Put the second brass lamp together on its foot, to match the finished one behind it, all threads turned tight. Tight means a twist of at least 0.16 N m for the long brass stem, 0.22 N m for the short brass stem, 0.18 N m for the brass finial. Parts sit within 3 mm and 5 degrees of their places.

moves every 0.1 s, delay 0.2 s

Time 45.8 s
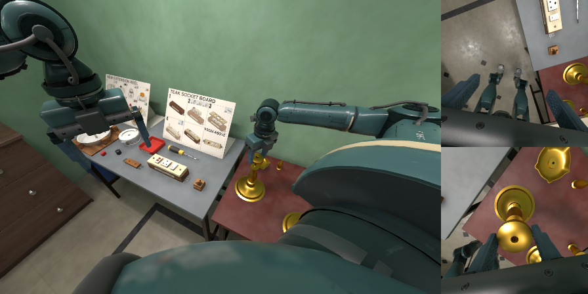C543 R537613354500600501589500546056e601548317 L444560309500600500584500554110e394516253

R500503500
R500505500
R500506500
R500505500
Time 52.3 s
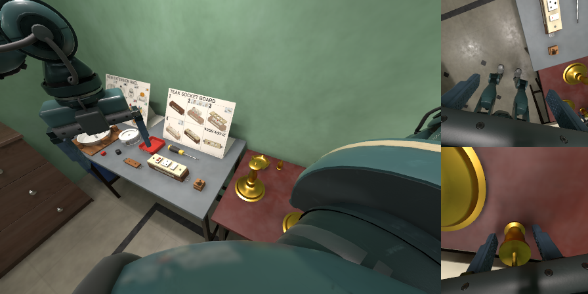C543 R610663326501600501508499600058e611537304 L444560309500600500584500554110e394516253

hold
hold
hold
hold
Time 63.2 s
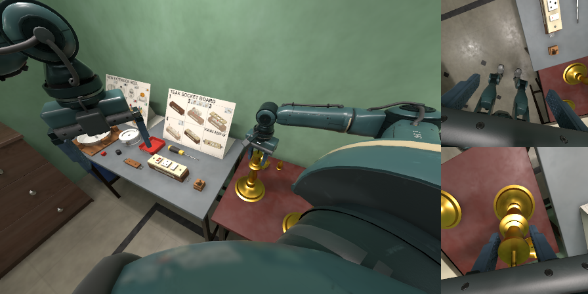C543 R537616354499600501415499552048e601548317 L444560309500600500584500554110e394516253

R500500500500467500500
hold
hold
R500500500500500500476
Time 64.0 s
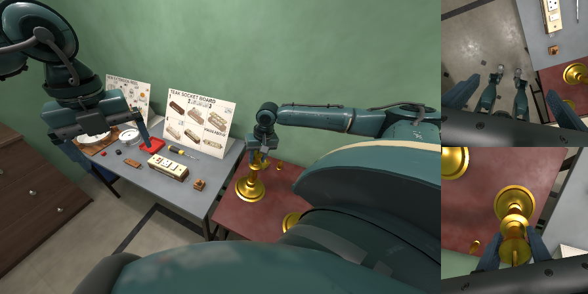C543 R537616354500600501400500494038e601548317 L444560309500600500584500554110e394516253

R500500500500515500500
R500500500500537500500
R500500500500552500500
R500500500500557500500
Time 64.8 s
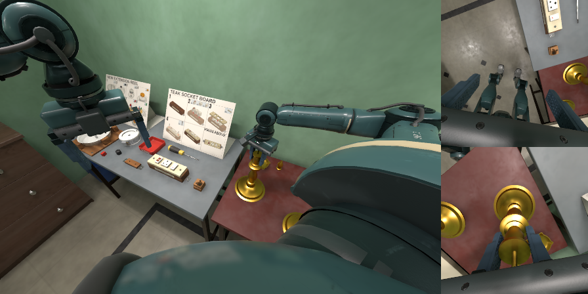C543 R537616354500600501439499579037e601549317 L444560309500600500584500554110e394516253

R500500500500558500500
R500500500500558500500
R500500500500558500500e500497501
R500500500500558500500
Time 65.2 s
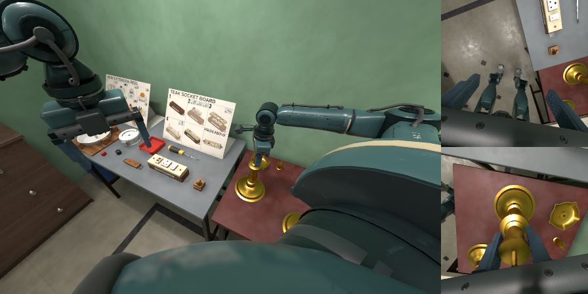C543 R537616354500600501517499598037e601549317 L444560309500600500584500554110e394516253

R500500500500558500500
R500500500500558500500
R500500500500558500500
R500500500500558500500
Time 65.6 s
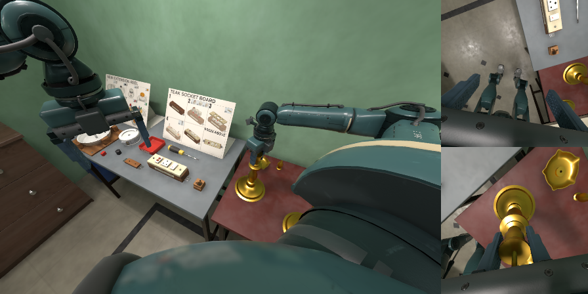C543 R537616354500600501585500553037e601548317 L444560309500600500584500554110e394516253

R500500500500558500500
R500500500500558500500
R500500500500558500500
R500500500500558500500
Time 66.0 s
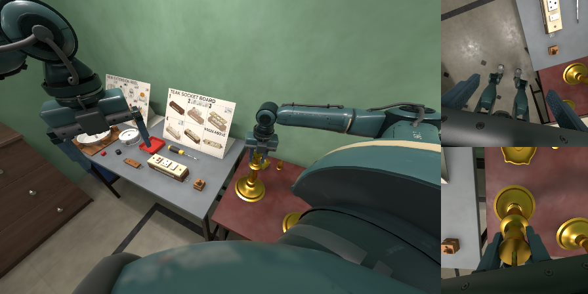C543 R537616354500600501593500463037e601549317 L444560309500600500584500554110e394516253

R500500500500558500500
R500500500500558500500
R500500500500558500500
R500500500500558500500
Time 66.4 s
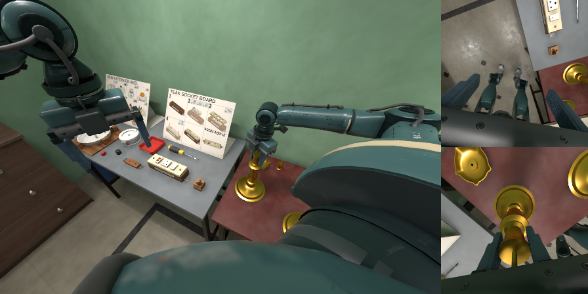C543 R537616354500600501544501410037e601549317 L444560309500600500584500554110e394516253

R500500500500544500500
R500500500500521500500
hold
hold
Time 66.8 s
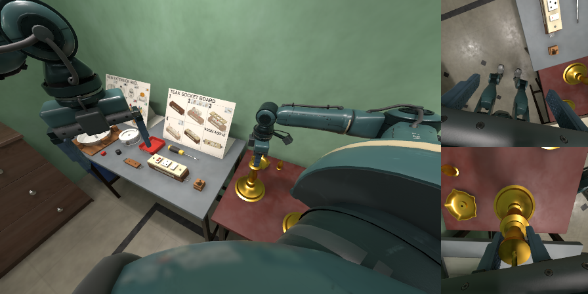C543 R537616354500600501476501403037e601549317 L444560309500600500584500554110e394516253

R500500500500500500511
hold
hold
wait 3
R500500500500495500500
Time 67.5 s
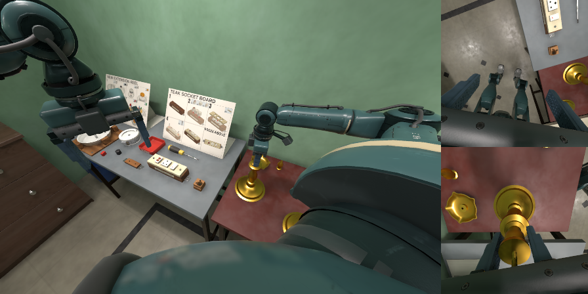C543 R537616354500600501475501403048e601549317 L444560309500600500584500554110e394516253

R500500500500475500500
R500500500500454500500e501496500
R500500500500444500500
R500500500500442500500
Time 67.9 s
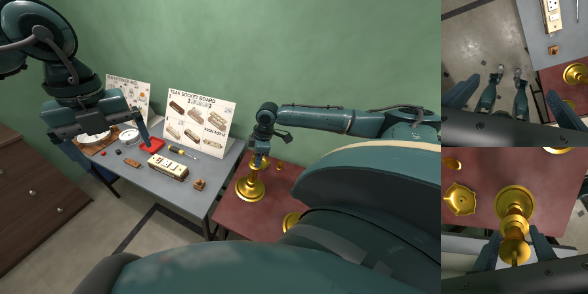C543 R537616354500600501499501400048e601549317 L444560309500600500584500554110e394516253

R500501500500442500500
R500500500500442500500
R500500500500442500500
R500500500500442500500
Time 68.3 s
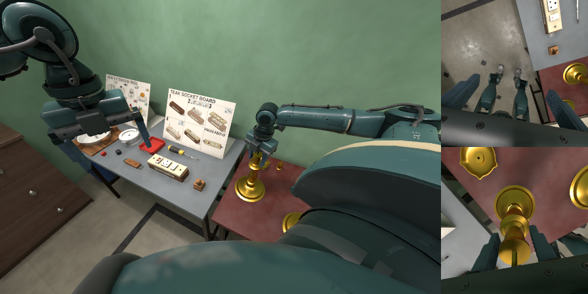C543 R537616354500600501573501432048e601549317 L444560309500600500584500554110e394516253

R500500500500442500500
R500500500500442500500
R500500500500442500500
R500500500500442500500
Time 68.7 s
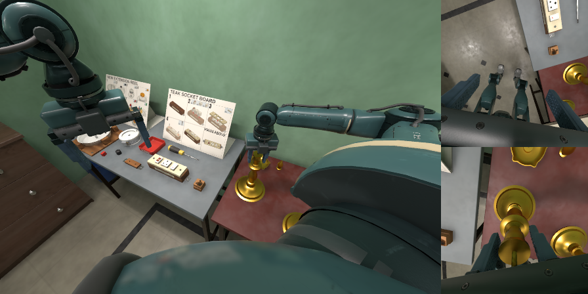C543 R537616354500600501600500509048e601549317 L444560309500600500584500554110e394516253

R500500500500442500500
R500500500500442500500
R500500500500443500500
R500500500500442500500
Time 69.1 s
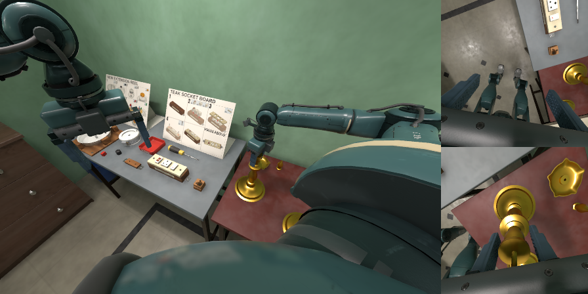C543 R537616354499600501560500580048e601549317 L444560309500600500584500554110e394516253

R500500500500442500500
R500500500501442500500e500495501
R500500500501442500500
R500499500500442500500
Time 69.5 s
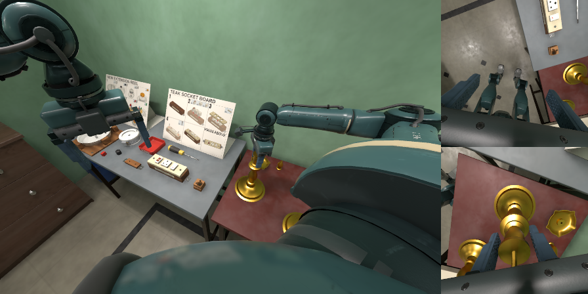C543 R537616354500600501471499596048e601548317 L444560309500600500584500554110e394516253

R500500500500442499500
R500500500500442500500
R500500500500442500500
R501500500500448500500
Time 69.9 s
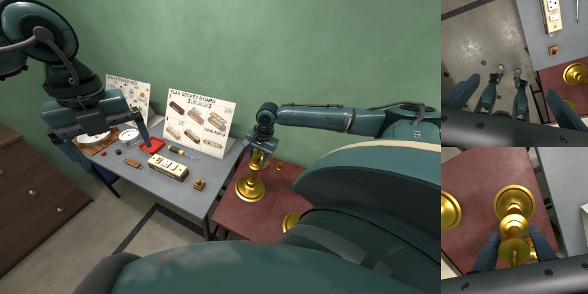C543 R537616354500600501415500552048e601548317 L444560309500600500584500554110e394516253

R500500500500468500500
R500500500500488500500
hold
hold
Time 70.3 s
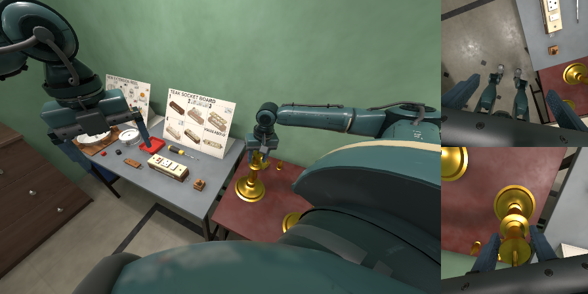C543 R537616354500600500400500495048e601548317 L444560309500600500584500554110e394516253

R500500500500500500476
hold
hold
hold
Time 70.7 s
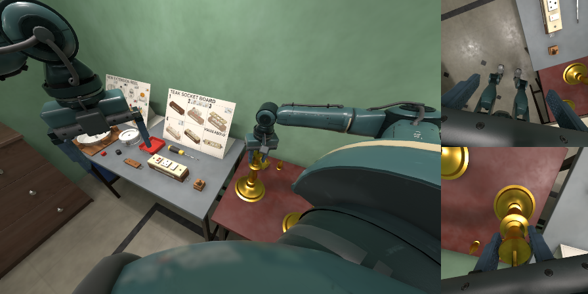C543 R537616354500600501400500494039e601548317 L444560309500600500584500554110e394516253

R500500500500506500500
R500500500500526500500
R500500500500546500500
R500500500500556500500
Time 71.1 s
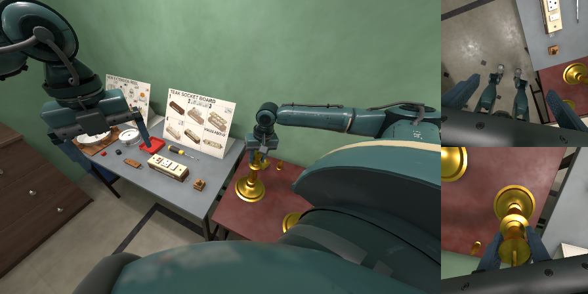C543 R537616354500600501400500509037e601548317 L444560309500600500584500554110e394516253

R500500500500558500500
R500500500500558500500
R500500500500558500500
R500500500500558500500
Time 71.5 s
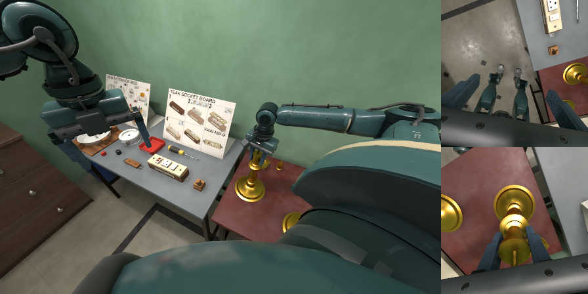C543 R537616354500600501431499572037e601548317 L444560309500600500584500554110e394516253

R500500500500558500500
R500500500500558500500
R500500500500558500500
R500500500500558500500
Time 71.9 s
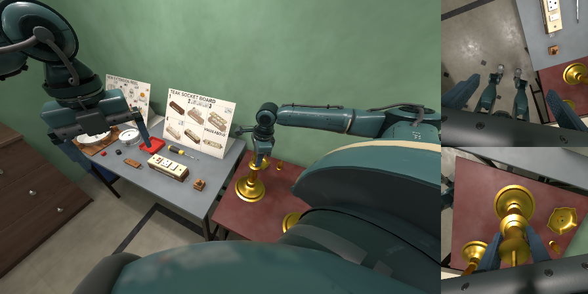C543 R537616354500600501507499600037e601549317 L444560309500600500584500554110e394516253

R500500500500558500500
R500500500500558500500e500496501
R500500500500558500500
R500500500500558500500
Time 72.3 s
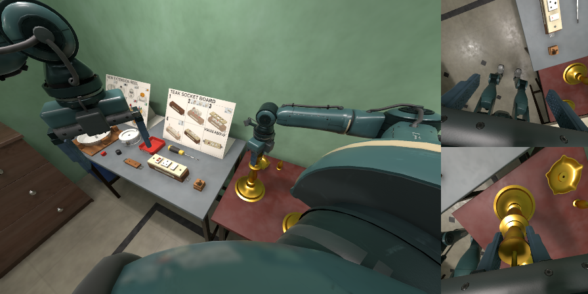C543 R537616354500600501579500562037e601549317 L444560309500600500584500554110e394516253

R500500500500558500500
R500500500500558500500
R500500500500558500500
R500500500500558500500
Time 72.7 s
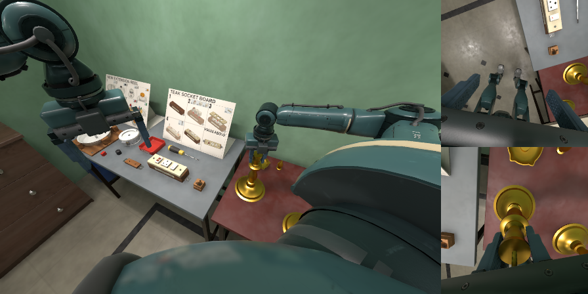C543 R537616354500600501599500483037e601548317 L444560309500600500584500554110e394516253

R500500500500558500500
R500500500500558500500
R500500500500558500500
R500500500500558500500
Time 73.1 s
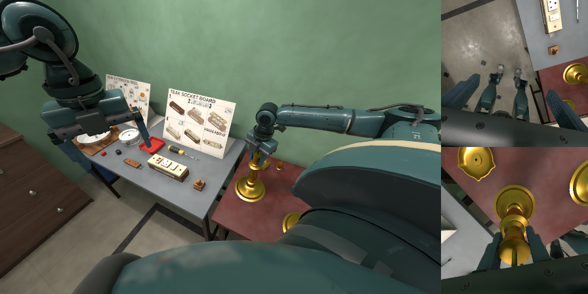C543 R537616354500600501554501416037e601549317 L444560309500600500584500554110e394516253

R500500500500553500500
R500500500500533500500
hold
hold
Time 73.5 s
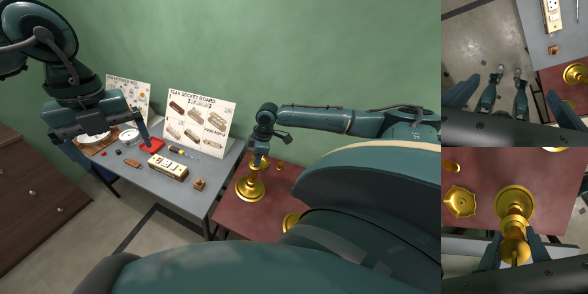C543 R537616354500600501479501402037e601549317 L444560309500600500584500554110e394516253

R501500500500500500511
hold
R500500500
hold
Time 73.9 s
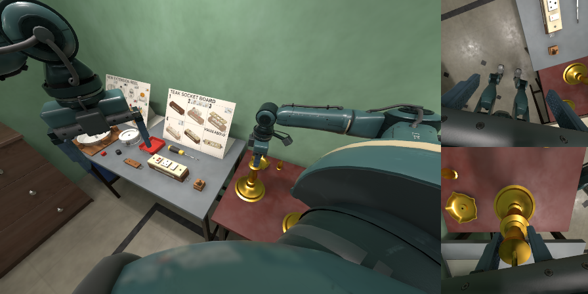C543 R537616354500600501475501403045e601549317 L444560309500600500584500554110e394516253

hold
R500500500500486500500
R500500500500463500500
R500500500500447500500
R500500500500443500500
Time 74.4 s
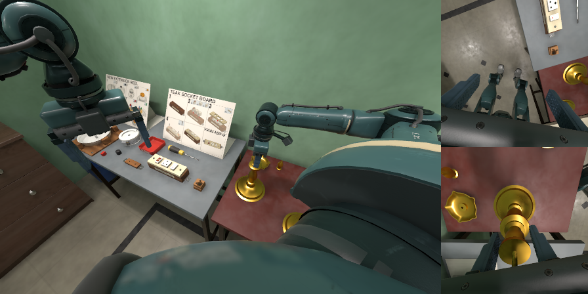C543 R537616354500600501482501402048e601549317 L444560309500600500584500554110e394516253

R500500500500442500500
R500500500500442500500
R500500500500442500500
R500500500500442500500
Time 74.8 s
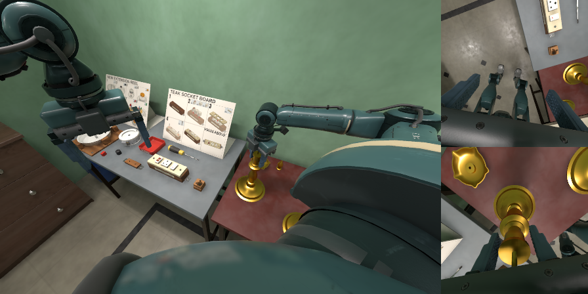C543 R537616354500600501557501418048e601549317 L444560309500600500584500554110e394516253

R500500500500442500500e500496501
R500500500500442500500
R500500500500442500500
R500500500500442500500
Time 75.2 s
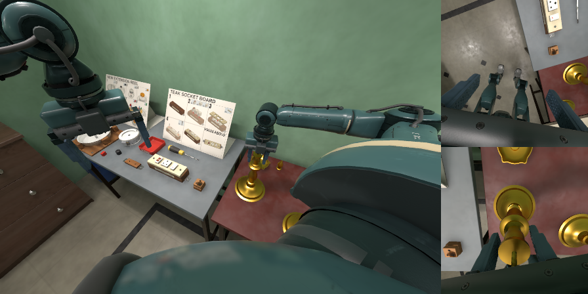C543 R537616354500600501599500488048e601549317 L444560309500600500584500554110e394516253

R500500500500442500500
R500500500500442500500
R500500500500442500500
R500500500500443500500
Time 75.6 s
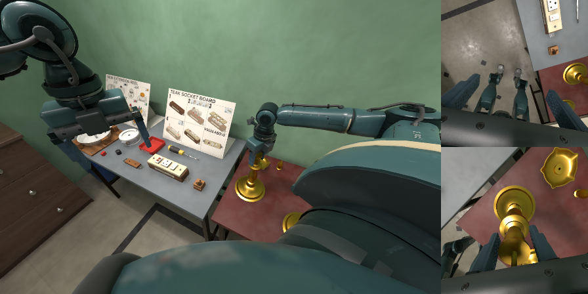C543 R537616354499600501576500566048e601548317 L444560309500600500584500554110e394516253

R500500500500442500500
R500500500500442500500
R500500500500442500500
R500500500501442500500
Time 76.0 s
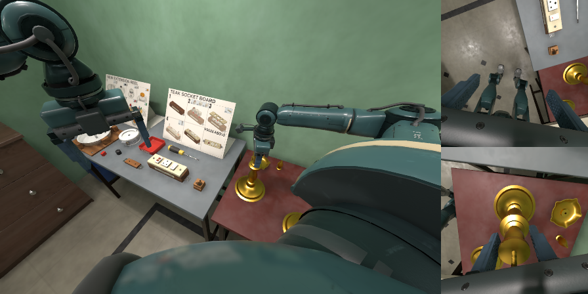C543 R537616354499600500492500600048e601548317 L444560309500600500584500554110e394516253

R500500500501442500500
R500500500500442500500
R500500500500442499500
R500500500500443500500
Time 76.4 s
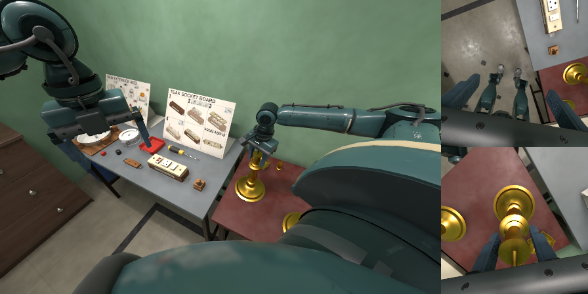C543 R537616354499600501427499569048e601548317 L444560309500600500584500554110e394516253

R500500500500457500500
R500500500500479500500
R500500500
hold
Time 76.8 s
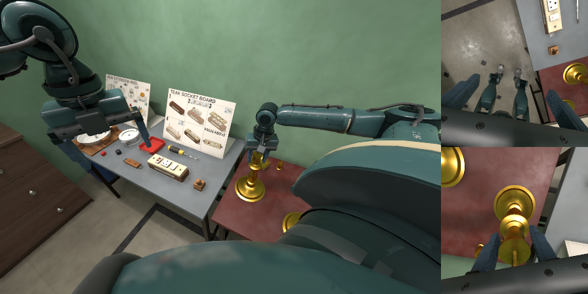C543 R537616354500600500400500499048e601549317 L444560309500600500584500554110e394516253

R500500500500500500476
hold
hold
hold
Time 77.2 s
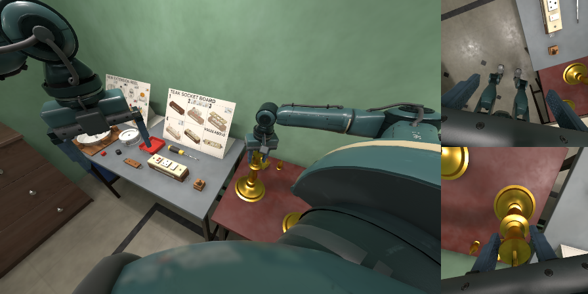C543 R537616354500600500400500494046e601549317 L444560309500600500584500554110e394516253

R500500500500501500500
R500500500500514500500
R500500500500535500500
R500500500500549500500e501497500
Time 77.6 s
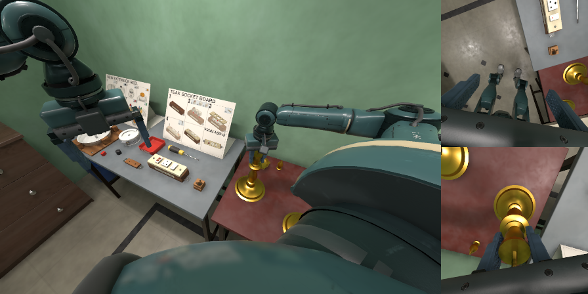C543 R537616354500600500400500496037e601549317 L444560309500600500584500554110e394516253

R500500500500554500500
R500500500500555500500
R500500500500555500500
R500500500500554500500
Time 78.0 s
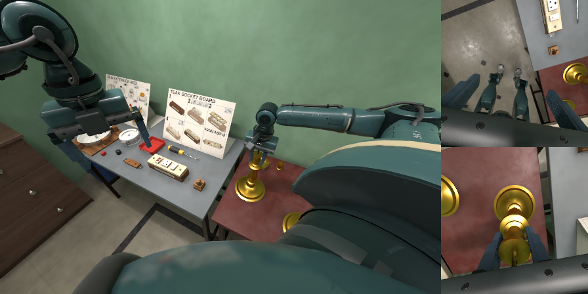C543 R537616354500600500415500553037e601548317 L444560309500600500584500554110e394516253

R500500500500554500500
R500500500500554500500
R500500500500555500500
R500500500500555500500
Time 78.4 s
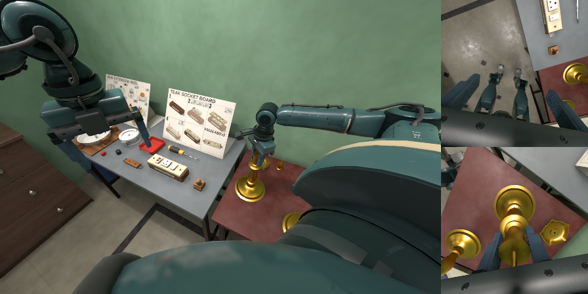C543 R537616354500600500477500597037e601548317 L444560309500600500584500554110e394516253

R500500500500554500500
R500500500500554500500
R500500500500555500500
R500500500500555500500
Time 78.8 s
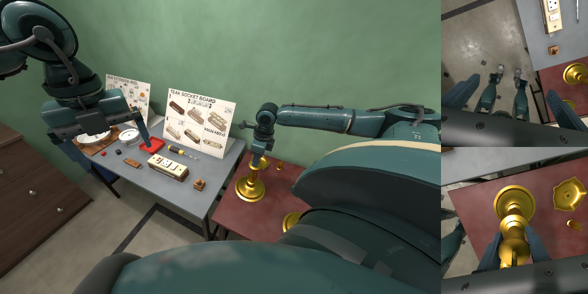C543 R537616354500600501553500585037e601549317 L444560309500600500584500554110e394516253

R500500500500554500500e501497500
R500500500500554500500
R500500500500555500500
R500500500500555500500
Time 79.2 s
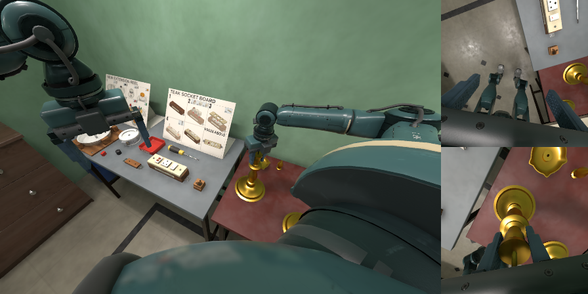C543 R537616354500600501599500513037e601548317 L444560309500600500584500554110e394516253

R500500500500554500500
R500500500500554500500
R500500500500554500500
R500500500500555500500
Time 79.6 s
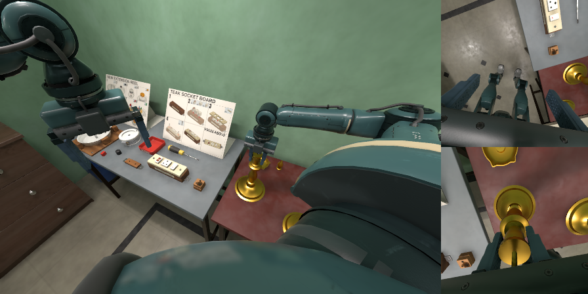C543 R537616354500600501579501439037e601549317 L444560309500600500584500554110e394516253

R500500500500554500500
R500500500500541500500
R500500500500520500500
hold
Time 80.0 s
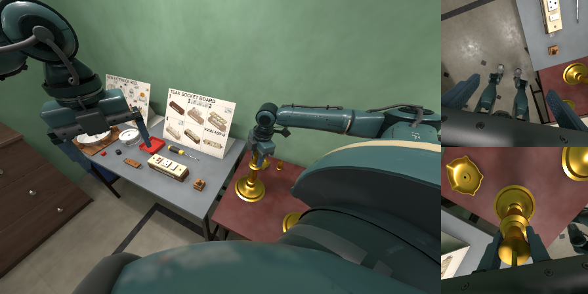C543 R537616354500600501523501403037e601549317 L444560309500600500584500554110e394516253

hold
R500500500500501500515
hold
hold
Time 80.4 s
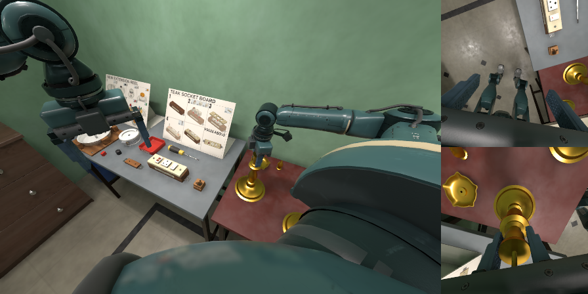C543 R537616354500600501506501400037e601549317 L444560309500600500584500554110e394516253

hold
R500496500500499500500
R501482500500495500500
R502468501500491500500
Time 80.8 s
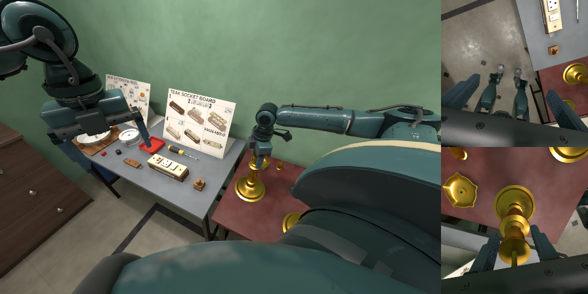C543 R537616354500600501505501400052e601549317 L444560309500600500584500554110e394516253

R504462503500486500500
R509466506500483500500
R515480511500482500500
R521498515500482500500
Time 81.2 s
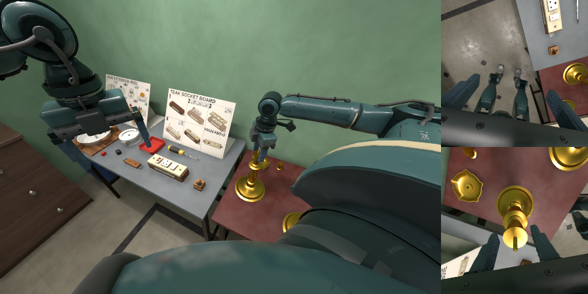C543 R538605355500600501518501402052e602546316 L444560309500600500584500554110e394516253

R525518518500483500500
R527531521500484500500
R526538523500485500500
R523541525500485500500
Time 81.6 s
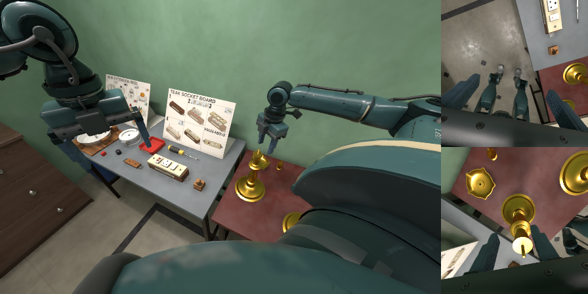C543 R546603360500600501542501409052e605543313 L444560309500600500584500554110e394516253

R518542527500485500500
R514542529500485499500e486520512
R508541531501486499500e481523515
R504540533501486500500e476526517
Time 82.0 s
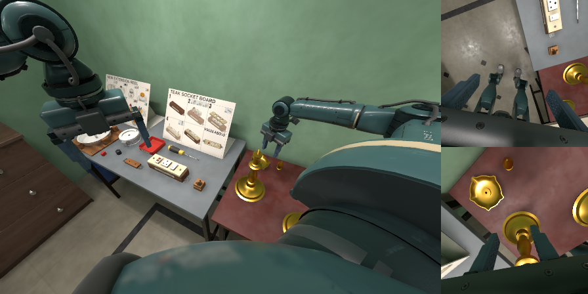C543 R555620371499600500561501421052e603547315 L444560309500600500584500554110e394516253

R501541533500486500500
R499542533500486500500
R497544530501487500500
R497543525501488500500
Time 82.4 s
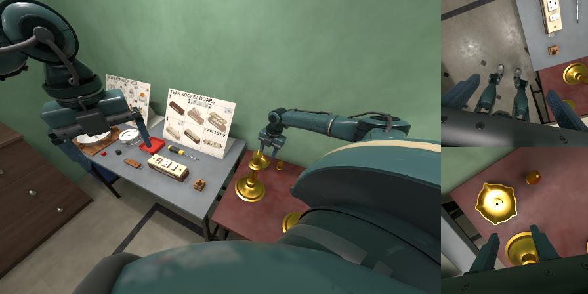C543 R558637384500600500576500435052e593558322 L444560309500600500584500554110e394516253

R498539516501491500500
R499531509501494500500
R499517504
hold
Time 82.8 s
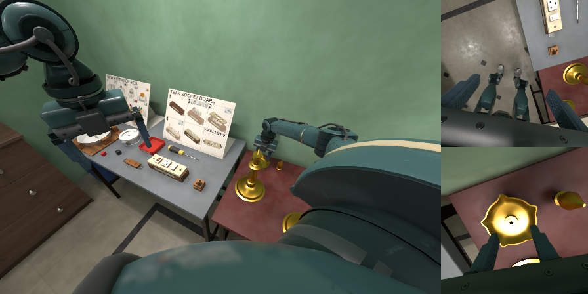C543 R558655394500600500586500448052e577570327 L444560309500600500584500554110e394516253

hold
hold
R499512501500500500490
R499522501
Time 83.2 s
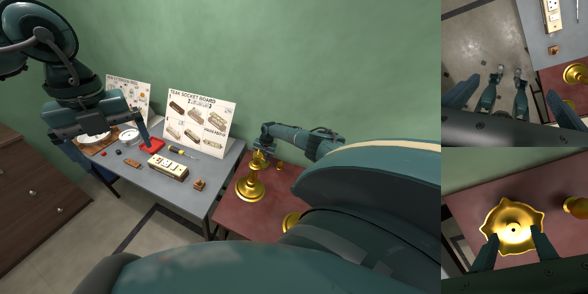C543 R558659395500600501587500450052e573573328 L444560309500600500584500554110e394516253

R498518500
hold
hold
hold
